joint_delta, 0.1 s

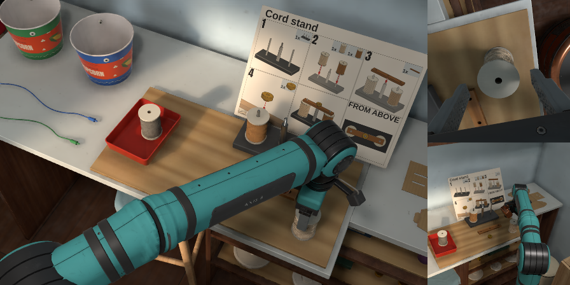R joints 12 -1 100 0 81 -122, 638 -118 106, 0 0 -100, -94 -35 0, 80. Camera 73 -390 1123, 42 43 -80, 72 -70 1

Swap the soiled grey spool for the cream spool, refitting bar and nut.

R500502520500478500500
